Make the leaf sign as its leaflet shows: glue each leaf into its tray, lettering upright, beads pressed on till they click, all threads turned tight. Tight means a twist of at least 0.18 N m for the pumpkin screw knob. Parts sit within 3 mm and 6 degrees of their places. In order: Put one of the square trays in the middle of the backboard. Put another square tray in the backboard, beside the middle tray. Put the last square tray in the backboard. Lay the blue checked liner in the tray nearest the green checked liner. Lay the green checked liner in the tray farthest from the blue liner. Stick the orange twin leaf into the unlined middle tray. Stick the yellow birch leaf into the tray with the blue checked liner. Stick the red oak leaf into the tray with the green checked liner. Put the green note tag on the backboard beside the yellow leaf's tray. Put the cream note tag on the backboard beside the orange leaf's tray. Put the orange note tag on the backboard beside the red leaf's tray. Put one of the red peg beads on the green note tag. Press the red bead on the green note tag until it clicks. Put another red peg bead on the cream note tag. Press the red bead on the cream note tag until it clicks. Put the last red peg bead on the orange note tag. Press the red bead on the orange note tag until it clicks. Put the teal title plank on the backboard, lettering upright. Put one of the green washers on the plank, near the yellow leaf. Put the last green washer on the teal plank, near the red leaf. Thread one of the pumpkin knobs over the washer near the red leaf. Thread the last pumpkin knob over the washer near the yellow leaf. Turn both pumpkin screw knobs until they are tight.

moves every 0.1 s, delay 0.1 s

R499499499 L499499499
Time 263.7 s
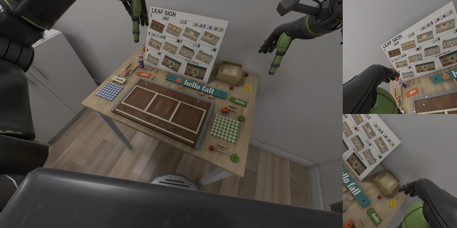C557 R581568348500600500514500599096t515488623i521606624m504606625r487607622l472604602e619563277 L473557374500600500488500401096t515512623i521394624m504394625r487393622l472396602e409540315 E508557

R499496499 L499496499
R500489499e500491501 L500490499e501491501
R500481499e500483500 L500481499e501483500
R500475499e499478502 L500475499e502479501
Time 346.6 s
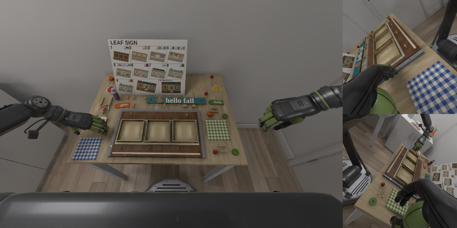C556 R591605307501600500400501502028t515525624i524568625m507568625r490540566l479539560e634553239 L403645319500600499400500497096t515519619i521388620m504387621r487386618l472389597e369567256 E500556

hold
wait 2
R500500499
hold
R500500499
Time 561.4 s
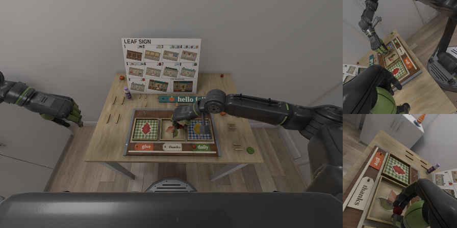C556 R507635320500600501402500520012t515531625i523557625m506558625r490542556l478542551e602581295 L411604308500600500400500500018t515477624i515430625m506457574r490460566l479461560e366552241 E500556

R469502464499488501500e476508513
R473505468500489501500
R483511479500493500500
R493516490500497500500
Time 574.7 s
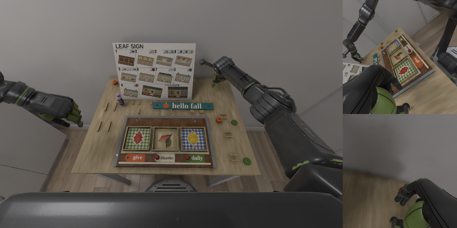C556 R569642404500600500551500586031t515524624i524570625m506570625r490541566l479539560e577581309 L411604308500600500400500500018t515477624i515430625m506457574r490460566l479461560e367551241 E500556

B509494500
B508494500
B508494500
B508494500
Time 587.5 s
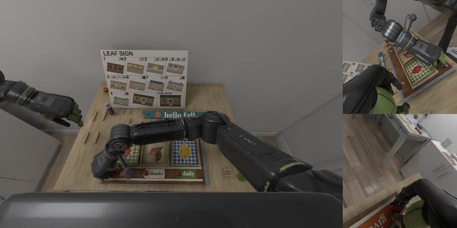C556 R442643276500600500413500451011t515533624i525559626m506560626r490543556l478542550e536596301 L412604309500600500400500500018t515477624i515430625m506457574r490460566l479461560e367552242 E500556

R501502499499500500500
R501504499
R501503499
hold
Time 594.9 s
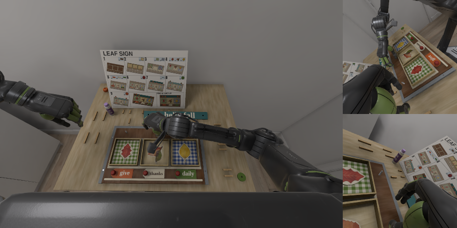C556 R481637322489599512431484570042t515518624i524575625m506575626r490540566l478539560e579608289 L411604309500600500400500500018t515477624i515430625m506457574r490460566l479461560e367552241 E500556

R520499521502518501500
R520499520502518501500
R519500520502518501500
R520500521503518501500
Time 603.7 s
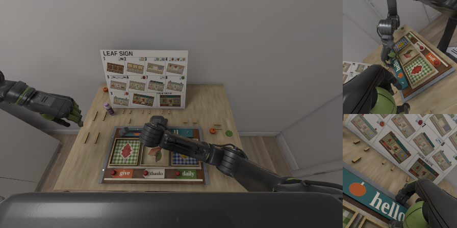C556 R483644322501600502504498600040t515519625i523575625m506575625r490540566l478539559e553620280 L412604309500600500400500500018t515477624i515430625m506457574r490460566l479461560e367552242 E500556

R501496499
R501489499
R500482499
R501477499
R501476499
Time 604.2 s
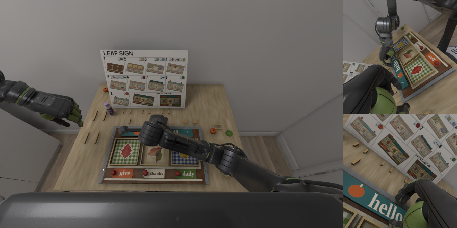C556 R483639322501600502504498600041t515519625i523575625m506575625r490540566l478539559e552618282 L412604309500600500400500500018t515477624i515430625m506457574r490460566l479461560e367552242 E500556

R501480500
R501487499
hold
hold
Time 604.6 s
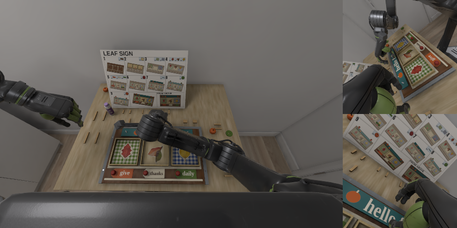C556 R483632322501600502504498600041t515519625i523575625m506575625r490540566l478539559e550617283 L412604309500600500400500500018t515477624i515430625m506457574r490460566l479461560e367552241 E500556

hold
Rt500499500i500501500m500499500
Rt500493501i499509502m499491497
Rt500482501i496520501m499478480
Rt500474499i494525499m500472461
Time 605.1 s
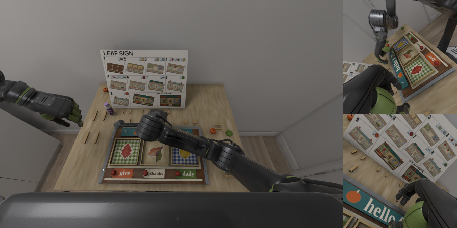C556 R483632322501600502504498600048t515511626i522586627m505562618r490540566l478539559e550617283 L412604309500600500400500500018t515477624i515430625m506457574r490460566l479461560e367552242 E500556

Rt500477497i494520496m501481457
Ri495511497m501494474
Rm500499490
Ri499501500m500500496
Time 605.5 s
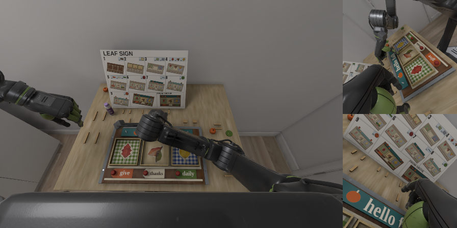C556 R483632322501600502504498600071t515489623i515606623m506544577r490540566l478539559e550617283 L412604309500600500400500500018t515477624i515430625m506457574r490460566l479461560e367552242 E500556

hold
Rm500500499
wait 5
R512500500500498500500t500506501i500497501
R525502500500496501500t501516501i500489502e528501500
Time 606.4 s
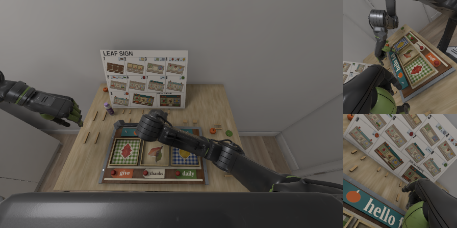C556 R483632322501600502504498600071t515488623i515606624m506544574r490540566l478539559e552617283 L412604309500600500400500500018t515477624i515430625m506457574r490460566l479461560e367552241 E500556

R539504500500494501500t500517497i500485501
R549505501500492500500t500514492i500487496
R553505500500491500500t501513483i500489489
R554505500500490500500t501510486i501488483
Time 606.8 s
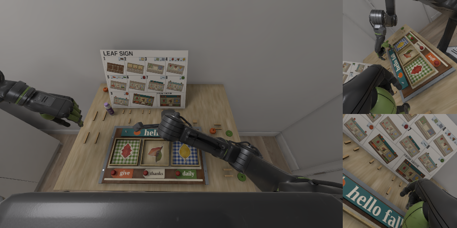C556 R501634322501600502493498600042t515509618i515587623m506544574r490540566l478539559e575617279 L412604309500600500400500500018t515477624i515430625m506457574r490460566l479461560e367552241 E500556

R554506500500490500500t500504492i501490487e565484480
R555506501501491500500t500503497i501497493e565477477
R555506501500491500500t500501500i500500499e562472473
R555506500500491501500t500505499i500497499m500500498r500500499l500500499e558465471
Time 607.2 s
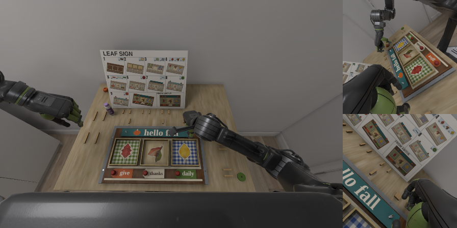C556 R525637323500600502479498598028t516517607i516577607m506544574r490540566l478539559e603608269 L411604309500600500400500500018t515477624i515430625m506457574r490460566l479461560e366552241 E500556

R554506500500491501500t500501500i500498500m500500499r501500500l501500500
R555506500500490500500t500504499i500496499m500500499r500500499l501500499
R555506501500490500500t500499500i500501500m500500501r500500501l500500501
R554506501500491500500
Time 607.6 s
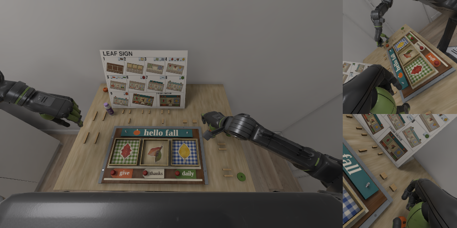C556 R549640323500600502464498593023t516520606i517574607m506544573r490540565l479539559e624588256 L411604309500600500400500500018t515477624i515430625m506457574r490460566l479461560e366552242 E500556

R553506500500491501500i500502501
R549506501501492501500
R535509501501495500500
R519511500500497500500
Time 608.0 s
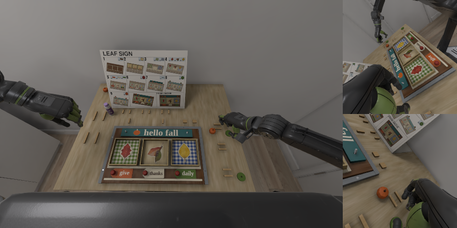C556 R571643324500600503453498588026t516519606i516576608m506544574r490540566l478539560e631571248 L411604309500600500400500500018t515477624i515430625m506457574r490460566l479461560e366552242 E500556

R508508500
hold
hold
R500499499
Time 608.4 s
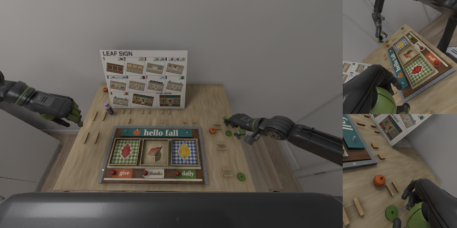C556 R574646324499600502451498587026t516519606i516576608m506544574r490540566l478539560e632571248 L411604309499600500400499500018t515477624i515430625m506457574r490460566l479461560e366552242 E500556

R500500499
R500505499
R499512499
R499515499
R500515499
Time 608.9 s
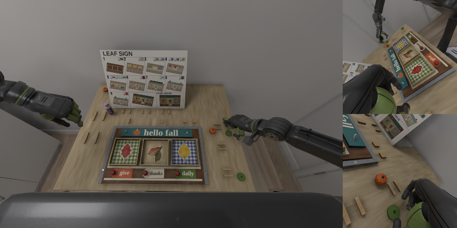C556 R573650324499600502451498587026t516519606i516576608m506544574r490540566l478539560e631574248 L411604309499600500400499500018t515477624i515430625m506457574r490460566l479461560e366552242 E500556

R500512498
R501508499
hold
hold
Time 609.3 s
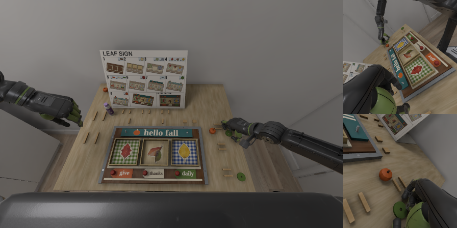C556 R574654324499600502451498587026t516518606i517576608m506544574r490540566l478539560e630576249 L411604309499600500400499500018t515477624i515430625m506457574r490460566l479461560e366552242 E500556

R500501500
hold
Rt501505500i500495500
hold
Ri501495500
Ri500495500
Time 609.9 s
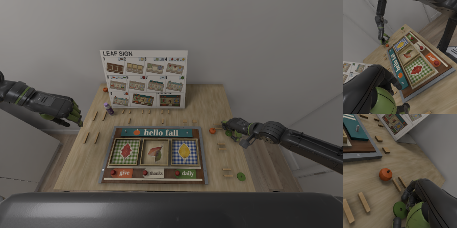C556 R574654324500600502451498587021t517522606i517571607m506544574r490540566l478539560e630576249 L411604309499600500400499500018t515477624i515430625m506457574r490460566l479461560e366552242 E500556

Ri500495500
Rt500502500i500495500
Rt500499500i500499500
Rt500502500i500498499m500500498r500500498l501500498
Rt500503499m500500497r500500497
Rt500504499i500496499m500500497r500500497l501500497
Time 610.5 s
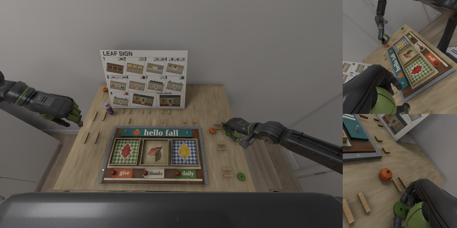C556 R574654324499600502451498587018t517523606i517567607m506544573r490541565l479539559e630576249 L411604309499600500400499500018t515477624i515430625m506457574r490460566l479461560e366552242 E500556

R500500499i501495499m500500497r500500497
R500496499m500500497r500500497l501500497
R500491499m500500497r500500497
R499480500
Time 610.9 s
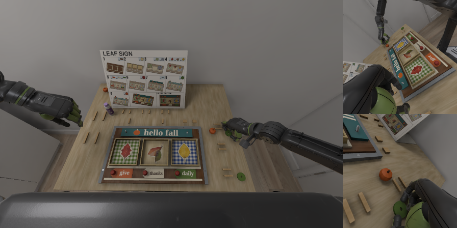C556 R573653324499600502451498587017t517524606i517568608m506544569r490540561l479539555e630575248 L411604309499600500400499500018t515477624i515430625m506457574r490460566l479461560e366552242 E500556

R495474500500498500500m500500497r500501497l500501498
R482477499500494500500
R469485498500491500500
R459492498500489500500m500501499r500501499l500501499
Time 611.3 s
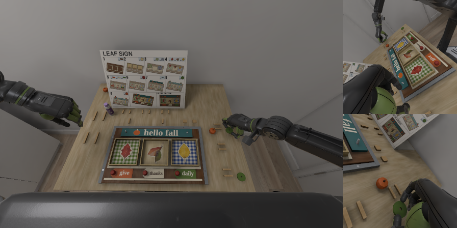C556 R568644324499600502446498584017t517525606i517568608m506544566r490541558l479540553e630574250 L411604309499600500400499500018t515477624i515430625m506457574r490460566l479461560e366552242 E500556

R453496497499487500500
R450496497499486500500
R451496498500486499500
R452496498500487499500e477525529
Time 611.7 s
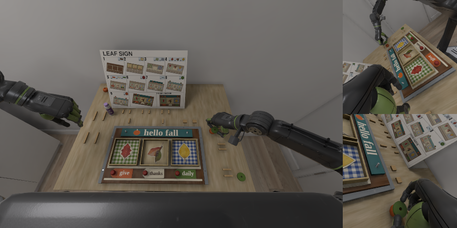C556 R547643323499600501431499572017t517525606i517568608m506545565r490542558l479541552e622588260 L411604309499600500400499500018t515477624i515430625m506457574r490460566l479461560e366552242 E500556

R452497497500487500500
R454497497500487500500
R458498497500488500500
R471502497500492501500
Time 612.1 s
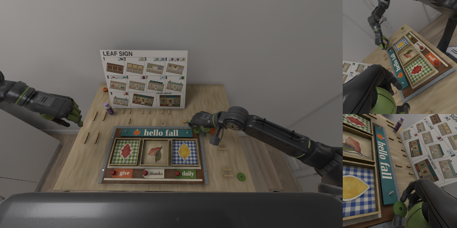C556 R526642322501600501418500557017t517525606i517568608m506545565r490542558l479541552e611597273 L411604309499600500400499500018t515477624i515430625m506457574r490460566l479461560e366552241 E500556

R484506498500495501500
R494505499
R499501499
hold
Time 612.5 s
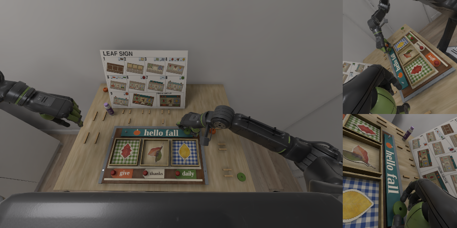C556 R520644321500600501414500551017t517525606i517568608m506545565r490542558l479541552e608599274 L411604309500600500400500500018t515477624i515430625m506457574r490460566l479461560e366552241 E500556

hold
R502499500498500501500
R502500500496500503500
R503500501496500503500
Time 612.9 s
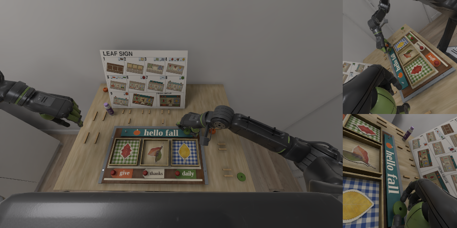C556 R520644321499600498414500551017t517525606i517568608m506545565r490542558l479541552e608599275 L411604309500600500400500500018t515477624i515430625m506457574r490460566l479461560e366552241 E500556

R503500500497500503500
R502501500498501502500
R501502499
R501502499
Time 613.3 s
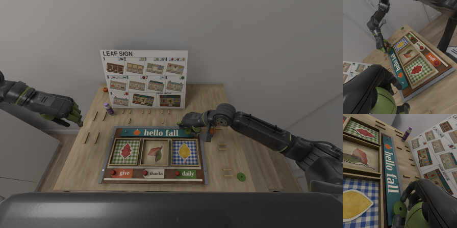C556 R520645322495600494414499552017t517525606i517568608m506545565r490542558l479541552e608599274 L411604309500600500400500500018t515477624i515430625m506457574r490460566l479461560e366552241 E500556

R501503499
hold
hold
hold
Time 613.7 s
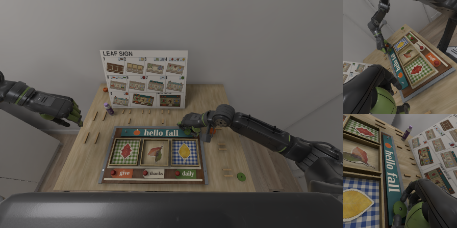C556 R520646322495600494414499552017t517525606i517568608m506545565r490542558l479541552e608599274 L411604309500600500400500500018t515477624i515430625m506457574r490460566l479461560e366552241 E500556

R501501498500499500500
R500504498500499501500
R500505499
R501504499
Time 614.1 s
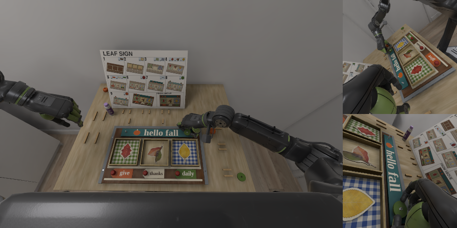C556 R520648321495600494414499551017t517525606i517568608m506545565r490542558l479541552e608600274 L411604309500600500400500500018t515477624i515430625m506457574r490460566l479461560e366552241 E500556

hold
R501500499
hold
hold
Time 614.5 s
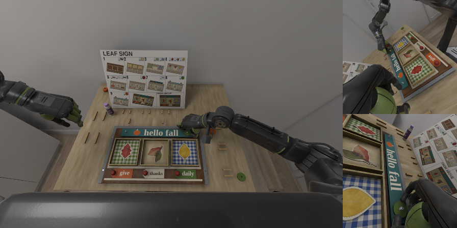C556 R520648321495600494414499551017t517525606i517568608m506545565r490542558l479541552e608600273 L411604309500600500400500500018t515477624i515430625m506457574r490460566l479461560e366552241 E500556

Rt499501500i500496498
Ri500498499
Rt500499500i500501500
Rt500497500i500504500
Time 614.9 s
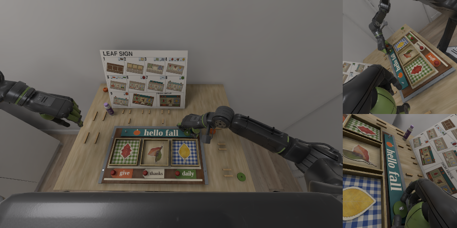C556 R520648321495600494414499551017t517524607i517568608m506545565r490542558l479541552e608600273 L411604309500600500400500500018t515477624i515430625m506457574r490460566l479461560e366552241 E500556

Rt500494501i500506500
Rt500496500m500500502r500499502l500499501
Rm500499505l500500503
Rt499500499m500499507r500497503l500499503
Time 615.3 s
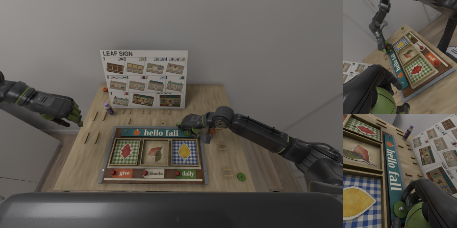C556 R520648321495600494414499551025t517519607i517574608m506544567r490541559l479540554e608600273 L411604309500600500400500500018t515477624i515430625m506457574r490460566l479461560e366552241 E500556

Rr500498503
Ri499500499m500500504r500500502l500500502
Rr500500502l500500502
Rr500500502
Rm500500501r500500502l500500502
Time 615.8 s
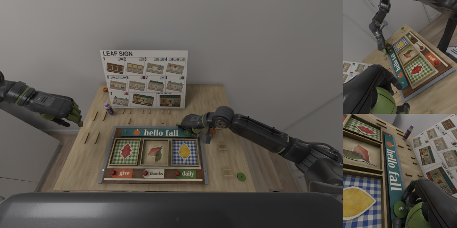C556 R520648321495600494414499551024t516520606i516574607m506544574r491539564l478540558e608600273 L411604309500600500400500500018t515477624i515430625m506457574r490460566l479461560e366552241 E500556

hold
R501498499r500501502l501499502
R501490499
R503483497500498500500
R514485487500492500500
R526491476501486500500
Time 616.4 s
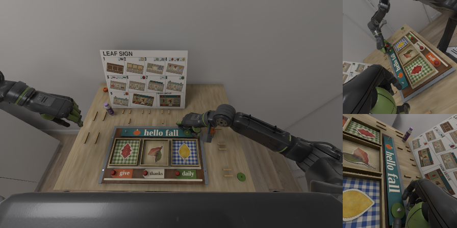C556 R521644320495600494412498548024t516520606i516574607m506544574r491540566l479539560e611596273 L411604309500600500400500500018t515477624i515430625m506457574r490460566l479461560e366552241 E500556

R533496471502483501500
R535499469501482501500
R535500468501481500500
R534501469501481500500
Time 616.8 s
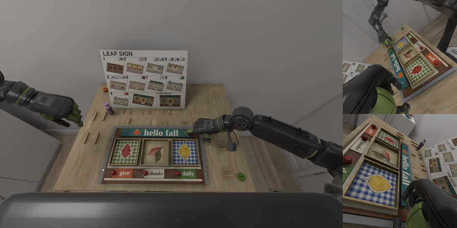C556 R535642308496600495403497524024t516520606i516574607m506544574r491540566l479539560e623585263 L411604309500600500400500500018t515477624i515430625m506457574r490460566l479461560e366552242 E500556

R534501470501481500500
R534500469501481500500
R534500469501481500500
R535501470501481500500
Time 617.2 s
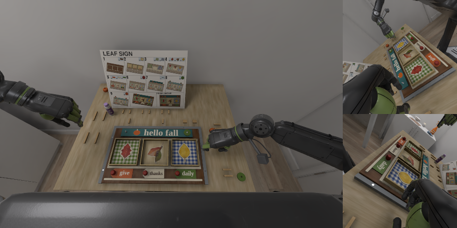C556 R550643294497600496400497495024t516520606i516574607m506544574r491540566l479539560e630573253 L411604309500600500400500500018t515477624i515430625m506457574r490460566l479461560e366552242 E500556

R534501470501481500500
R534500469501481500500
R534500469501481500500
R532501471501482500500
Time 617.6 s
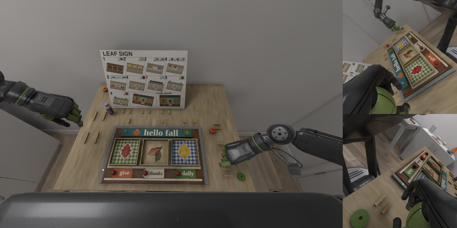C556 R565643281498600498406497467024t516520606i516574607m506544574r491540566l479539560e634560245 L411604309500600500400500500018t515477624i515430625m506457574r490460566l479461560e366552242 E500556

R524506479501486500500
R514510488500491500500
R507508494
hold
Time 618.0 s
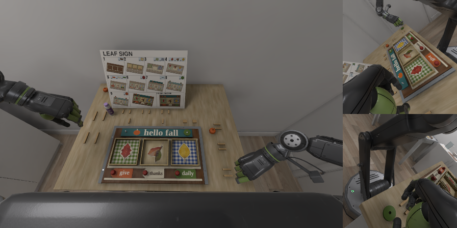C556 R574646273498600498413498451024t516520606i516574607m506544574r491540566l479539560e634557243 L411604309499600500400499500018t515477624i515430625m506457574r490460566l479461560e366552242 E500556

hold
hold
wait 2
R499499501
hold
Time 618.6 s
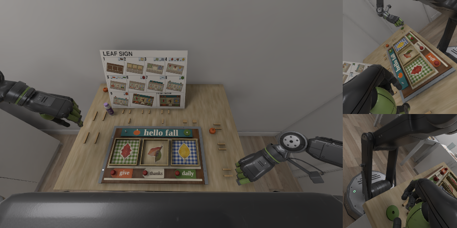C556 R574646273498600498413498451024t516520606i516574607m506544574r491540566l479539560e634557243 L411604309499600500400499500018t515477624i515430625m506457574r490460566l479461560e366552242 E500556

R500500501
hold
hold
R500505499501500500500
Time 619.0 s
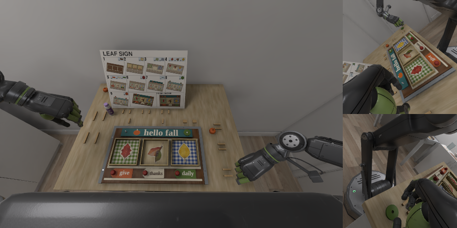C556 R574646273498600498413498451024t516520606i516574607m506544574r491540566l479539560e634557243 L411604309499600500400499500018t515477624i515430625m506457574r490460566l479461560e366552242 E500556

R499512499
R499516499
R500516499501500499500
R500512499
